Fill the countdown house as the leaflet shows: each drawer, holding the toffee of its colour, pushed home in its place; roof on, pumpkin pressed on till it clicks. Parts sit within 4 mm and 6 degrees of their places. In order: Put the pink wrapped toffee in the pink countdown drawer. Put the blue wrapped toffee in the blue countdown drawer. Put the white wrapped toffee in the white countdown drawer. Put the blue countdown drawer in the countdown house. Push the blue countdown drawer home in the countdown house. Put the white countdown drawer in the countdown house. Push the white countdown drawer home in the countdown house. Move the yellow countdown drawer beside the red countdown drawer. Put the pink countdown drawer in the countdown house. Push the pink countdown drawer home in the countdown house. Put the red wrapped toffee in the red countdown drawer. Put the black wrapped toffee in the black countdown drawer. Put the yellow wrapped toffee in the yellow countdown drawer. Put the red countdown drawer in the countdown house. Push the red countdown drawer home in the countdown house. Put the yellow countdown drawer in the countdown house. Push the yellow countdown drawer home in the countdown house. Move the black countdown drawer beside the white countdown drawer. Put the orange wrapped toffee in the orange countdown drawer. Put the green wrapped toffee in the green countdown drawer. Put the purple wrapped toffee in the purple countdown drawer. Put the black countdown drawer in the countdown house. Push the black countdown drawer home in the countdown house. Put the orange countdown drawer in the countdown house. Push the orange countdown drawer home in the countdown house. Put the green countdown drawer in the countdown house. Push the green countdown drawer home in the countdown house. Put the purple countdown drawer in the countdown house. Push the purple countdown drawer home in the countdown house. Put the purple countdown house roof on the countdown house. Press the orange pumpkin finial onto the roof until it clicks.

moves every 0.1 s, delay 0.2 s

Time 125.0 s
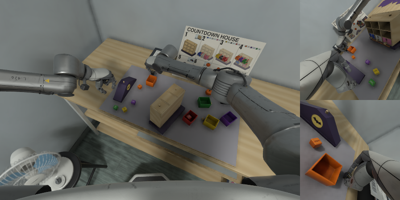C556 R507665418513597521414501552009t516533634i516568636m507547580r490543571e571594326 L450638360500600499428500431017t515473634i516426635m507453580r489456571e366549297 E498555

R501498498t501511497r500500497
R501493498t500511497i501490497m500500497r500500497
R502488498t501511497m500500497r500500497e503492503
R508483495t501510497m500500497r500500497
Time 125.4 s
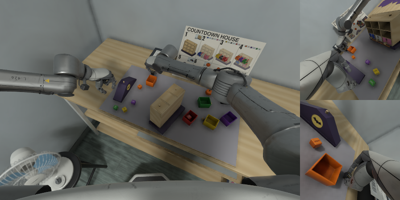C556 R507664418513597521414501552008t516534634i517567635m507547576r490543568e572594326 L450638360500600499428500431017t515473634i516426635m507453580r489456571e366549297 E498555

R516480490500499501500t501511497m500500497r500500497 L501499499
R530483484500497501500t501511497m500500497r500501497
R542488478500495500500t501510497m500500497r500501497
R549493474500495500500t501510497m500500497r500501497
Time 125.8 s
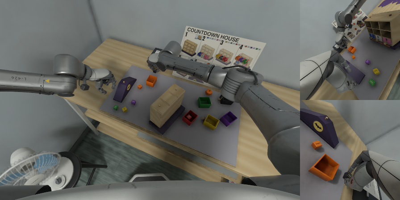C556 R512657416513597522414500551007t516534634i517567635m507548573r490543565e579591326 L450638360500600499428500431017t515473634i516426635m507453580r489456571e366550297 E498555

R552494472499495501500t501510497m500500497
R553495472499494501500t501510497m500501497r499501498
R552495472499494500500t501510497
R553496472499494500500t501510497r500502499e544480478 L500499499
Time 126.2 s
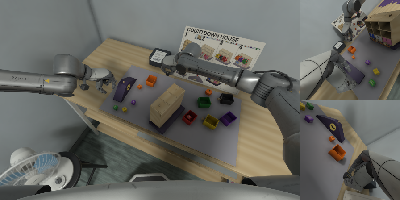C556 R532654405511597523410499544008t516534634i517567635m507548569r490545561e602590318 L450638360500600499428500431017t515473634i516426635m507453580r489456571e366550297 E498555

R553495472499494500500t501510497
R552495472499495500500t501510498r500501500
R552495472499495500500t501510498
R552495473499494500500t501510497
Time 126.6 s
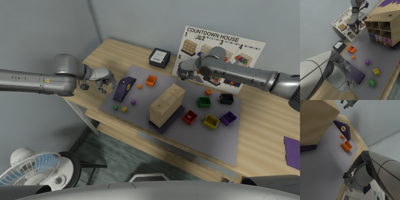C556 R555652393509596525407500536008t516534634i517567635m507549568r489547560e623582307 L450638360500600499428500431017t515473634i516426635m507453580r489456571e366549297 E498555

R552495473499494500500t501511497
R552495472499494500500t501511497
R552496472498495500500t500510497
R551497473499495500500t500510497
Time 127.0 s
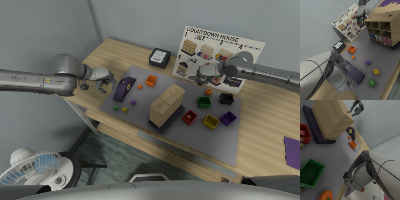C556 R577650381507596525404500528008t516534634i517567635m507549568r489547560e638572294 L450638360500600499428500431017t515473634i516426635m507453580r489456571e366549297 E498555

R551499473499494500500t500510497
R549500474499494500500t500510497
R545500476499495501500t500510497
R533500482499497500500t500510497
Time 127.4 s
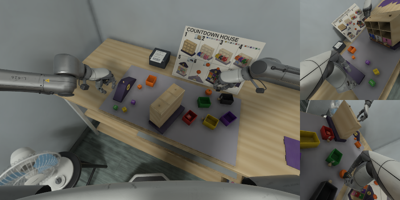C556 R599649370505597525402500519008t516534634i517567635m507549568r489547560e647564281 L450638360500600499428500431017t515473634i516426635m507453580r489456571e365549298 E498555

R520500489499498500500t500510497
R510500494t500510497
R504500497t500510497
Rt500510497
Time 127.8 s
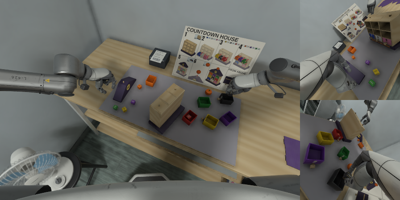C556 R612650363503597525401499515008t516534634i517567635m507549568r489547560e650562273 L450638360500600499428499431017t515473634i516426635m507453580r489456571e365549298 E498555

Rt500510497
Rt500510498
Rt500510498
Rt500510497
Rt500511497
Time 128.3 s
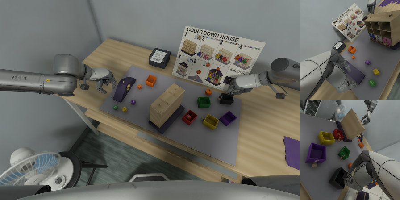C556 R612650363503597524401500515008t516534634i517567635m507549568r489547560e650562273 L450638360500600499428499431017t515473634i516426635m507453580r489456571e365549298 E498555

R498498499t500511497
R497498500t500510497
Rt500510497
Rt500510497
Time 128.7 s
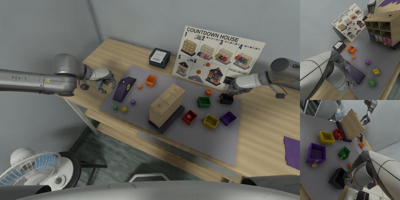C556 R612650363503597524401500515008t516534634i517567635m507549568r489547560e650562273 L450638360500600499428499431017t515473634i516426635m507453580r489456571e365549298 E498555

Rt500510497
Rt500510497
R499501499t500510497
R499506499t500510497e498503504
R499511499501500500500t500510497
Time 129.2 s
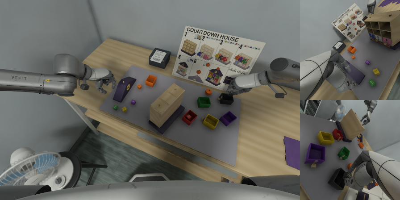C556 R612650363503597524401500515008t516534634i517567635m507549568r489547560e650562273 L450638360500600499428499431017t515473634i516426635m507453580r489456571e365549298 E498555

R499515499t500510497
R499516499t500506499i501494499
R499510500t500501500i500499500
R500505499t500499500i500501500
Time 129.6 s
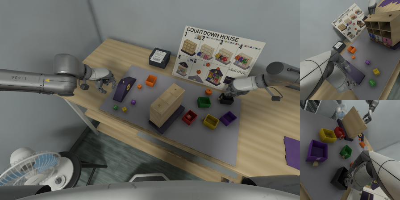C556 R612656363503597525401499515008t516534634i517567635m507549568r489547560e649564274 L450638360500600499428499431017t515473634i516426635m507453580r489456571e365549298 E498555

R500501498501500499500
Rt500499500i500501500
Rt500499500i500501500
Rt500498500i500502500
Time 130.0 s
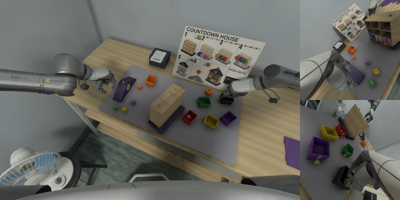C556 R612658363504597526401500515011t516532634i516569635m507549568r489547560e649567274 L450637360500600499428499431017t515473634i516426635m507453580r489456571e365549298 E498555

hold
hold
hold
R499494499t500497500i500503500
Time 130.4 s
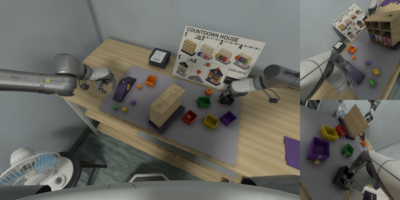C556 R612658363504597526401500515012t515531634i517570635m507549568r489547560e649566274 L450638360500600499428499431017t515473634i516426635m507453580r489456571e365549298 E498555

R499487499t500496500
R500478499t500498500i500503500m500499504r500499503
R499471499t500499500m500498507r500497507
R499473500m500498508r500497507
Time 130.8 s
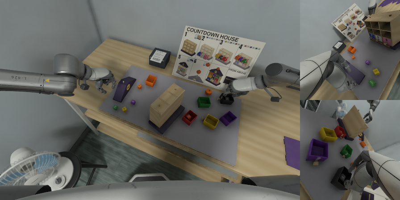C556 R612656363504597526401500515016t515529634i517572635m507549568r489547560e649565274 L450638360500600499428499431017t515473634i516426635m507453580r489456571e365549298 E498555

R499480500m499499508r500498507
R499489499t500499500m500500502
Rm500500502r500500503
R500499499m500501502
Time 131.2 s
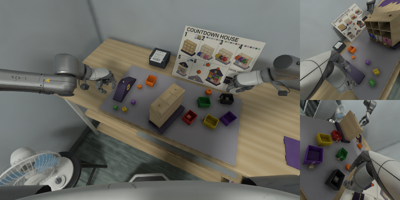C556 R612645363504596526401500515017t515528634i517574635m507546577r489543569e651559272 L450638360500600499428499431017t515473634i516426635m507453580r489456571e366549298 E498555

hold
hold
Rm500500501
R499497499e498497505 L499497499e501497503
R499491499e498491505 L499491499e501491503
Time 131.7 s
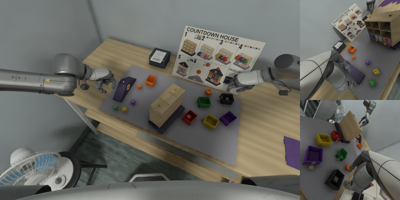C556 R612644363504597526401500515018t515527634i517574635m507547579r489543571e651558272 L450637360500600499428499431017t515473634i516426635m507453580r489456571e365549298 E498555

R500482499e499485503 L500483499e501483502
R499475498e499481502 L500477498e501478501
R499473498e499479502 L499474498e501476501
R500475499e499480503 L499476499e501477502
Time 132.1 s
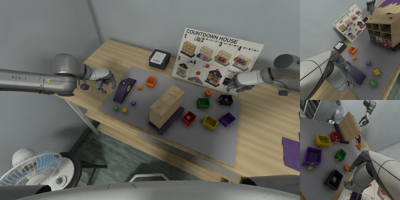C556 R612644363504597526401500515018t515527634i517574635m507547580r489543571e651557272 L450637360500600499428500431017t515473634i516426635m507453580r489456571e366549298 E498555

R499480499e499484503 L499480499e501481502
R499484499e499487503 L499484499e501485502
R499486499e498489503 L500486499e502486502
R500490499e498491504 L500491499e502490503
